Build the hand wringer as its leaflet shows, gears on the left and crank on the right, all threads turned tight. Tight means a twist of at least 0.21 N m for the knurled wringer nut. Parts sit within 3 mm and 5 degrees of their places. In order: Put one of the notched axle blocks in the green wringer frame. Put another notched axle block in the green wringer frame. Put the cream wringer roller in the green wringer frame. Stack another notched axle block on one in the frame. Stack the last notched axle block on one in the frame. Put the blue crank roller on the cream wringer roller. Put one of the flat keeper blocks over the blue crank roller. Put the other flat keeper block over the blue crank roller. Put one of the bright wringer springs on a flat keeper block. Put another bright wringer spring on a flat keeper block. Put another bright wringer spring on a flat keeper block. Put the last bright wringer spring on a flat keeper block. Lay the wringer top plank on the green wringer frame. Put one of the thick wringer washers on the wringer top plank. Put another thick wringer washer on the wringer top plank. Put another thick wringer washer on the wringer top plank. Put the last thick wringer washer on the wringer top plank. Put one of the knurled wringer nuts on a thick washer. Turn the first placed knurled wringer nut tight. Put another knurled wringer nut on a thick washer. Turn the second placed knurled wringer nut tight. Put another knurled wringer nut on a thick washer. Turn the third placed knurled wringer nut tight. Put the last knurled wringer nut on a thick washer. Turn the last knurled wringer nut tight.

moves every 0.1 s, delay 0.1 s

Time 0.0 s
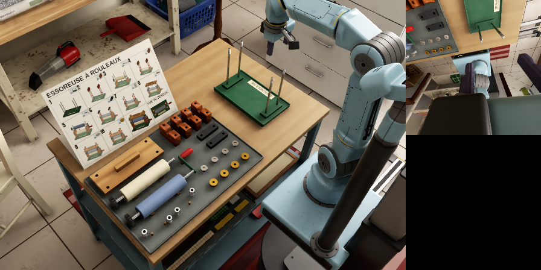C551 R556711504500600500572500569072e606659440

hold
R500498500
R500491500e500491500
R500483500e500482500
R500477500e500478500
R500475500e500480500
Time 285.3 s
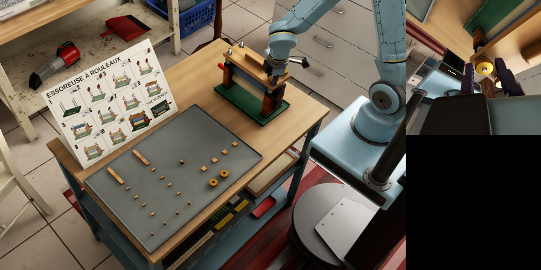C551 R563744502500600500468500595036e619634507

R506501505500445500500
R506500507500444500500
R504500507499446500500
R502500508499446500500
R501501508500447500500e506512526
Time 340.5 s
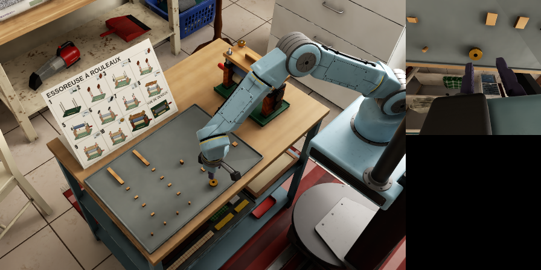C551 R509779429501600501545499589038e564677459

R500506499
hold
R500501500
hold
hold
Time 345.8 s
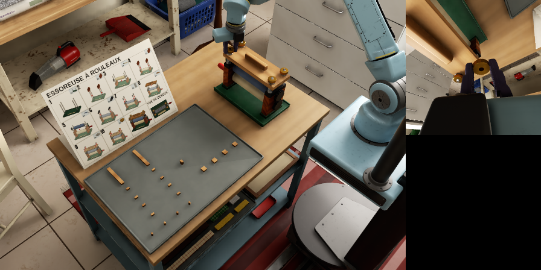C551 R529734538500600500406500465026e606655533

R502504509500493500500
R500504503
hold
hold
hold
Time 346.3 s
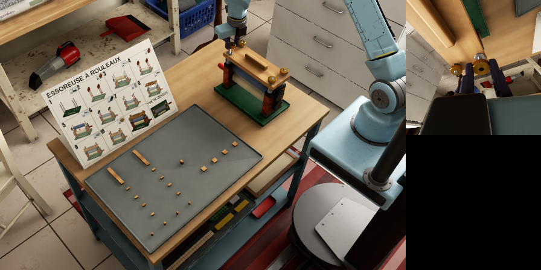C551 R530735544500600500411500454026e607657536

hold
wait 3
R497503507
R495506512
R496507509
R499506502
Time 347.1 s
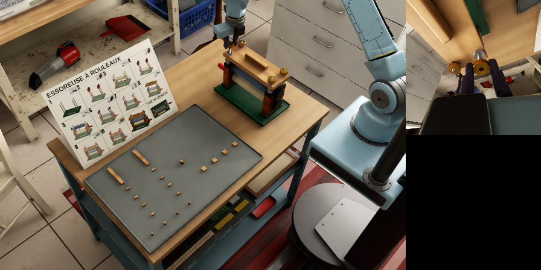C551 R529737547500600500411500454026e606659537

R500504499
R500504499
R500505499
R500506500
R500509500
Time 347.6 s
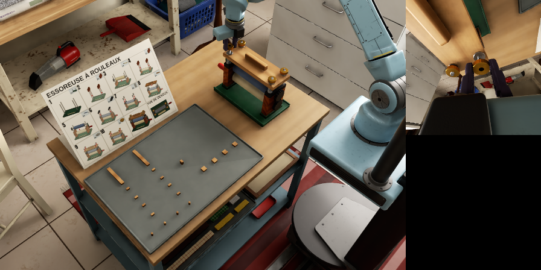C551 R529740546500600500411500454026e605660538

R500510500500502500500
R500507499500512500500
R500502498500524500500
R500501497500537500500e495491486
R500501496500546500500
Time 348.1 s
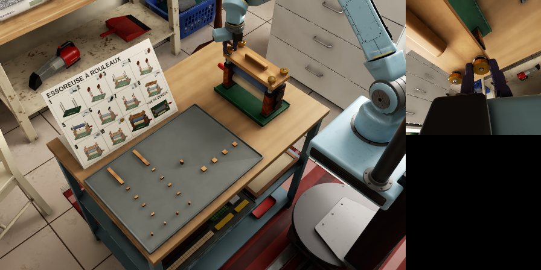C551 R529742546500600500403500478026e604661538

R499501495500551500500
R498501496500552500500
R497501496500554499500
R497501496500552499500
R496501497500553500500
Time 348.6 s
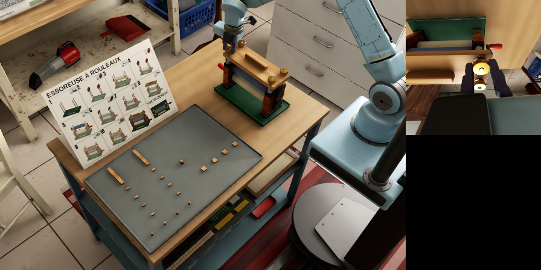C551 R528742543500600500427500568026e600656529

R496501498500554499500
R495501499500556499500
R495501500500555499500
R495501500499556499500
R496501502499557500500e491501490
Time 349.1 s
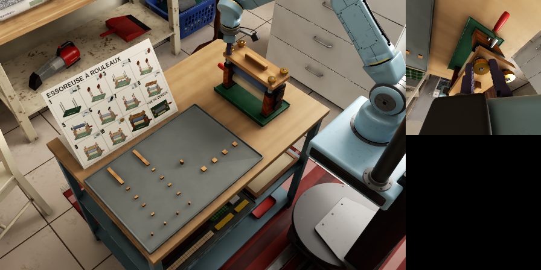C551 R525743542500600500521500598026e595654520

R496501502499557499500e491502491
R497501503499558499500
R498501504499558500500
R499501504499558500500
R500501504499558500500
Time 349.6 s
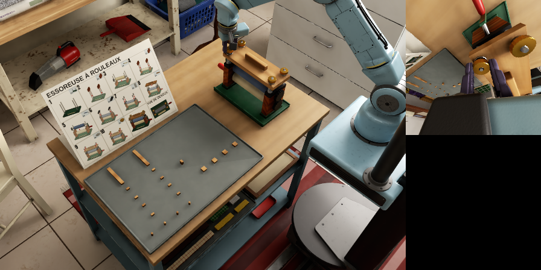C551 R523743545500600501596500527026e590655514

R501501504499559500500
R502501504499558500500
R503501503499559500500
R503501503499558500500
R504501502499559500500
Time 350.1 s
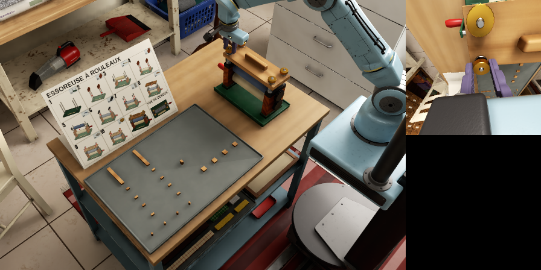C551 R524743548501600501568500427026e585656507

R504501501500559501500e495499487
R504501499500558501500
R503501499500552501500
R501500499500532500500
hold
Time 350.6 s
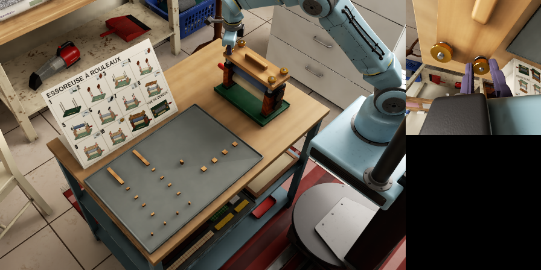C551 R527743548501600500473500404026e582656499

R498500500500501501500
hold
hold
R497501500500500501510
hold
hold
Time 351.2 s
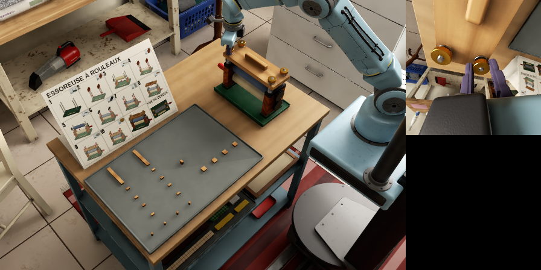C551 R527743549500600500470500405028e581656499

R500500499
R500500499500498500500
R501501501500494500500
R500502503500486500500
R497501503500467500500
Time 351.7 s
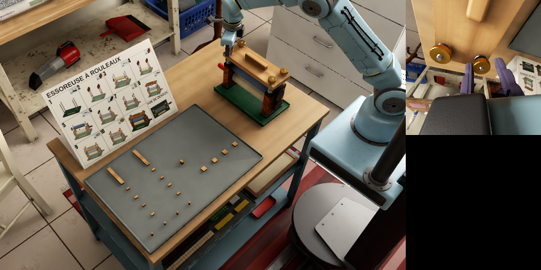C551 R527743549500600500473500404036e581656499

R493500501500450500500
R492499499500443500500
R492500497500441500500
R493500495500443500500
R494500493500442500500
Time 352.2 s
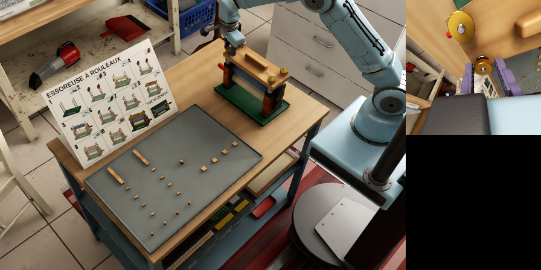C551 R524743549500600500557500418036e584656506

R496500492500442500500
R498500492500442500500
R500500492500442500500
R501500491500442500500
R503500492500443500500e511498513
